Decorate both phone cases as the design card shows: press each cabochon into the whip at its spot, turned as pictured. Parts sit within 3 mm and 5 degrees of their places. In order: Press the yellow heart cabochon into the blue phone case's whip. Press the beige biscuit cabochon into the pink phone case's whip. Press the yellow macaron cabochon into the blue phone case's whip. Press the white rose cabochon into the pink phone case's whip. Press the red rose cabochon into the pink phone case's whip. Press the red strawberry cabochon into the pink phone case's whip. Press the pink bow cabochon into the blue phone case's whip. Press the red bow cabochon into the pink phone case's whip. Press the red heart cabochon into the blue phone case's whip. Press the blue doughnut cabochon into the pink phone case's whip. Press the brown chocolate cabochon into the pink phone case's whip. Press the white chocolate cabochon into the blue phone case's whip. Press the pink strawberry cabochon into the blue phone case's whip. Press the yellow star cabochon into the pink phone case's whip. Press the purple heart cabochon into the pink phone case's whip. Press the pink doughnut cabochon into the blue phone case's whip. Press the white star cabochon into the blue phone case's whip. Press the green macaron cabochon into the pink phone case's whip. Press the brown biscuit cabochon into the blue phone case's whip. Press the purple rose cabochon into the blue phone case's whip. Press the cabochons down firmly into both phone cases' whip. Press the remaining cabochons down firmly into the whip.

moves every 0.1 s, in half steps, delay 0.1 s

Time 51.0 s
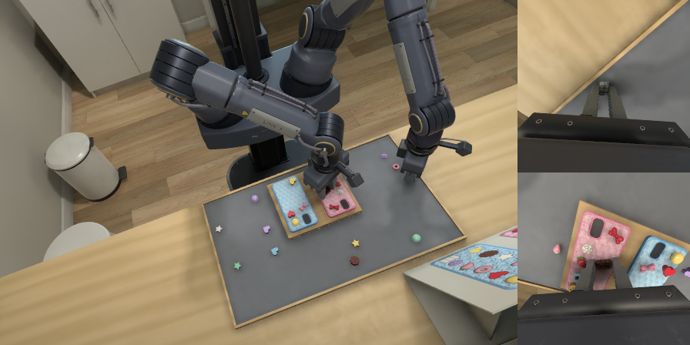C555 R513695367500600500427500431028e447595381 L568703377500600500453500412015e549585428

R486462508500502498497 L484460500500496500500
R462470516500506498500 L460454500500488500500
R436482528500512500500 L432452500500482500500
R410492538500516500500 L404456498500476500500
R394496546502518500500e422460532 L386464498500470500500e446476514
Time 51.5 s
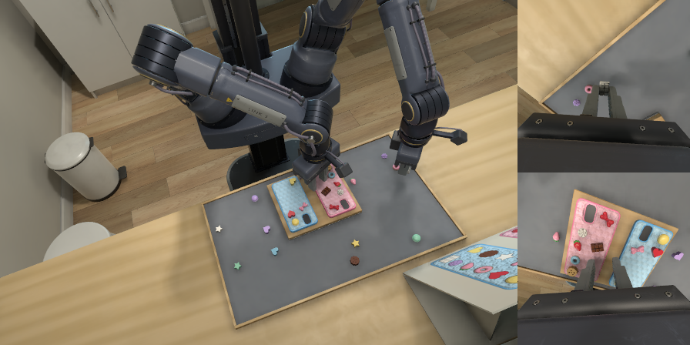C555 R504688371500600500424500436025e436587387 L558692377500600500462500408015e541579433

R386498548502520500497e418462538 L378480498500468500500e442484504
R384498548500522502500 L378492498500468500500e438490496
R386500548500520502497 L380500498500468500500e434496492
R388504548500520500500 L380500498500466500500
R388520548502520500500 L380498498500468500500
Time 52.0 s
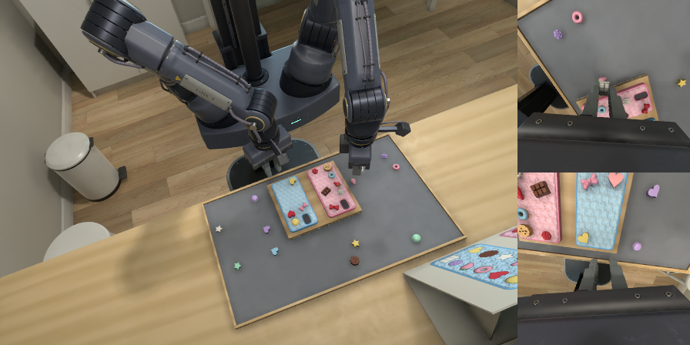C555 R474688383500600500413500450019e415577401 L527688376500600500490500401015e524576433

R388536548502520502500 L380498498500468500500
R396542546500518502500 L380498496500468502500
R410536540500516500500 L384500496500468502500
R436524530500512500497 L392504498500470502500
R458516520500508502500 L404510500500474500500
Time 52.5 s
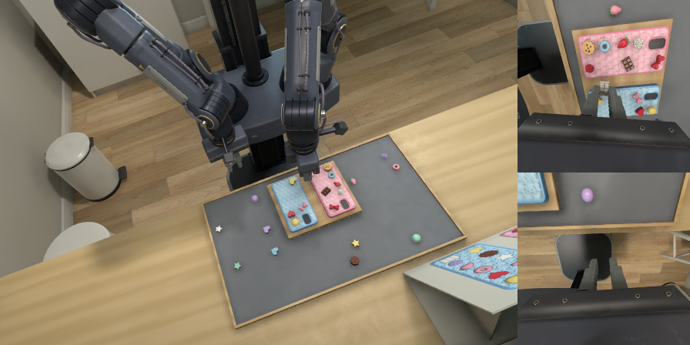C555 R448697394501600500406501465019e405574412 L496688375500600500519500402015e505578433

R480508512500504502500 L428512500500480500500
L456512500498488502500
L480508502498494502500
hold
R500500502
